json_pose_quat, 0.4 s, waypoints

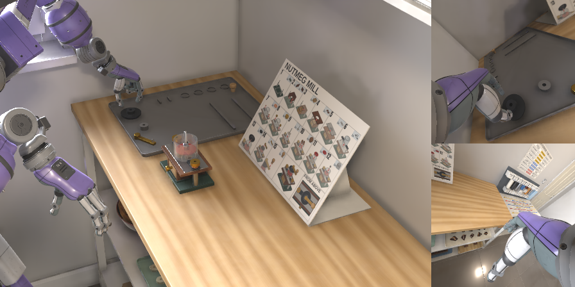R 457 -155 264, 0 0 -100, 100 0 0, 96, tips 15 -12 123, 21 106 124, 4 106 125, -13 107 122. L 146 646 56, 0 0 -100, -64 -77 0, 25, tips 15 -19 124, 15 -75 125, 6 -43 74, -10 -40 66. Base. Camera 1096 -1062 1120, -30 79 -54, 93 36 0
{"right": {"position": [0.457, -0.155, 0.264], "rotation": [0.001, 0.707, 0.708, -0.001], "gripper": 0.096, "thumb": [0.015, -0.012, 0.123], "index": [0.021, 0.106, 0.124], "middle": [0.004, 0.106, 0.125], "ring": [-0.013, 0.107, 0.122]}, "left": {"position": [0.146, 0.646, 0.056], "rotation": [0.002, 0.941, -0.340, 0.001], "gripper": 0.025, "thumb": [0.015, -0.019, 0.124], "index": [0.015, -0.075, 0.125], "middle": [0.006, -0.043, 0.074], "ring": [-0.010, -0.040, 0.066]}, "base": [0.000, 0.000, 0.000]}

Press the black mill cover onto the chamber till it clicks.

{"right": {"position": [0.458, -0.154, 0.264]}, "left": {"position": [0.149, 0.643, 0.029], "rotation": [0.001, 0.941, -0.339, 0.000], "gripper": 0.008, "thumb": [0.015, -0.032, 0.124], "index": [0.015, -0.063, 0.125], "ring": [-0.010, -0.041, 0.066]}}
